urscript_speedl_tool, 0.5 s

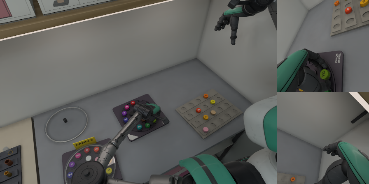R 355 397 689, 0 100 0, -24 0 97, 96, tips 15 -12 123, 21 106 124, 4 106 125, -13 107 122, -28 104 102. L 59 794 531, -1 100 0, -47 0 -88, 31, tips 15 -23 124, 24 -69 125, 6 -70 125, -10 -41 61, -21 -39 56. Base. Camera 821, -2 73 68, 100 3 0

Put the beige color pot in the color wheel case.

speedl(in_tool([0.000, 0.000, 0.000, 0.00, 0.00, 0.00]), a=5) # right
rq_move(0) # right
set_thumb([0.000, 0.000, 0.000]) # right
set_index([0.000, 0.000, 0.000]) # right
set_middle([0.000, 0.000, 0.000]) # right
set_ring([0.000, 0.000, 0.000]) # right
set_little([0.000, 0.000, 0.000]) # right
speedl(in_tool([0.024, -0.015, -0.065, 0.00, 0.00, 0.00]), a=5) # left
rq_move(173) # left
set_thumb([0.000, 0.000, 0.000]) # left
set_index([0.000, 0.000, 0.000]) # left
set_middle([0.000, 0.000, 0.000]) # left
set_ring([0.000, 0.000, 0.005]) # left
set_little([-0.001, 0.001, 0.006]) # left
set_base([0.000, 0.000, 0.000])
